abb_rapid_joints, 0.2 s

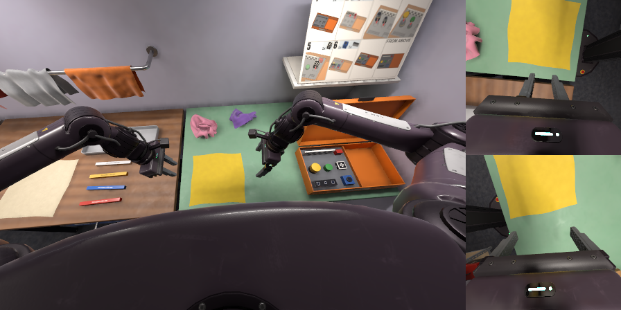R joints 60 56 -76 119 -75 -11 67, 377 -137 149, -1 27 -96, 98 -17 -5, 110. L joints 58 70 -71 123 -70 -2 47, 370 196 167, 0 -34 -94, -100 0 0, 34. Torso joints 798. Base. Head -6 62. Camera 119 -6 710, 47 -5 -88, -10 -99 0
T_ROB_R: MoveAbsJ [60.5,56.0,-75.5,119.1,-74.6,-10.7,67.2], vmax, fine, tool0;
T_ROB_R: g_MoveTo 110.0;
T_ROB_L: MoveAbsJ [57.8,70.5,-71.1,122.5,-70.4,-1.9,47.3], vmax, fine, tool0;
T_ROB_L: g_MoveTo 34.4;
Set_torso [797.9];
Set_base [0.0,0.0,0.0];
Set_head [-5.8,61.8];

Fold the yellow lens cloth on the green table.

T_ROB_R: MoveAbsJ [62.5,52.4,-78.4,118.6,-74.7,-12.8,64.5], vmax, fine, tool0;
Set_base [0.1,-0.2,0.0];
